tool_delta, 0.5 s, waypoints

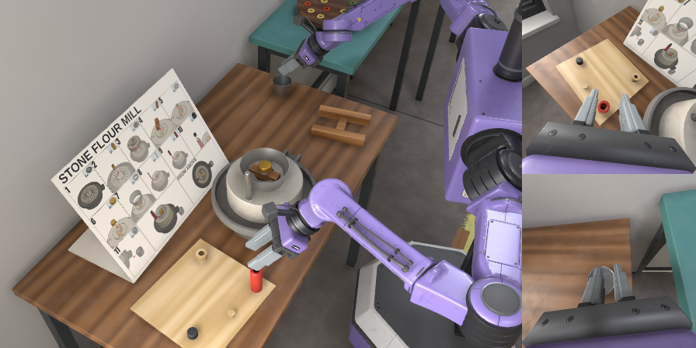R 76 992 1388, -66 73 19, 32 4 95, 20. L -10 937 667, -67 74 -7, -10 0 99, 39. Camera 1065, 0 72 69, 100 0 0

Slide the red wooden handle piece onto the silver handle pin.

R500500500 L462495540502500498500
